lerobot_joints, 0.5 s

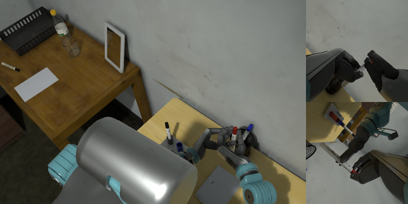R joints 17 19 -27 127 48 -37 -110, 495 -22 982, 96 29 -3, -29 96 -2, 8, tips 16 35 124, 24 58 125, 5 57 125. L joints 9 10 -38 114 -41 -26 135, 498 -15 927, 52 -85 -2, -85 -52 0, 9, tips 15 -35 124, 19 -59 124, 4 -59 125. Torso joints 262. Base. Camera 1 -228 1836, 42 47 -78, 60 -79 -16
{"right_j1.pos": 16.9, "right_j2.pos": 19.4, "right_j3.pos": -27.1, "right_j4.pos": 127.3, "right_j5.pos": 48.1, "right_j6.pos": -36.9, "right_j7.pos": -109.6, "right_grip.pos": 8, "right_thumb_x.pos": 15.8, "right_thumb_y.pos": 34.8, "right_thumb_z.pos": 124.1, "right_index_x.pos": 23.6, "right_index_y.pos": 57.9, "right_index_z.pos": 125.0, "right_middle_x.pos": 4.8, "right_middle_y.pos": 57.1, "right_middle_z.pos": 125.5, "left_j1.pos": 8.8, "left_j2.pos": 9.8, "left_j3.pos": -38.4, "left_j4.pos": 114.1, "left_j5.pos": -41.4, "left_j6.pos": -26.3, "left_j7.pos": 135.4, "left_grip.pos": 10, "left_thumb_x.pos": 14.7, "left_thumb_y.pos": -34.6, "left_thumb_z.pos": 123.8, "left_index_x.pos": 18.9, "left_index_y.pos": -58.8, "left_index_z.pos": 124.5, "left_middle_x.pos": 4.2, "left_middle_y.pos": -59.2, "left_middle_z.pos": 124.7, "t1.pos": 262.0, "forward.pos": 0.0, "left.pos": 0.0, "turn_left.pos": 0.0}

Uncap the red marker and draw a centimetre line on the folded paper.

{"right_j1.pos": 17.8, "right_j2.pos": 18.8, "right_j3.pos": -26.7, "right_j4.pos": 128.2, "right_j5.pos": 47.1, "right_j6.pos": -38.6, "right_j7.pos": -108.3, "right_grip.pos": 0, "right_thumb_x.pos": 18.7, "right_thumb_y.pos": 67.7, "right_thumb_z.pos": 108.1, "right_index_x.pos": 19.7, "right_index_y.pos": 37.3, "right_index_z.pos": 115.0, "right_middle_x.pos": 5.0, "right_middle_y.pos": 44.4, "right_middle_z.pos": 118.8, "left_j1.pos": 8.1, "left_j2.pos": 9.4, "left_j3.pos": -37.8, "left_j4.pos": 113.1, "left_j5.pos": -42.3, "left_j6.pos": -25.1, "left_j7.pos": 135.8, "left_grip.pos": 0, "left_thumb_x.pos": 19.0, "left_thumb_y.pos": -66.5, "left_thumb_z.pos": 108.9, "left_index_x.pos": 19.8, "left_index_y.pos": -39.4, "left_index_z.pos": 116.0, "left_middle_x.pos": 4.8, "left_middle_y.pos": -47.7, "left_middle_z.pos": 119.2, "t1.pos": 262.0, "forward.pos": 0.0, "left.pos": 0.3, "turn_left.pos": 0.0}
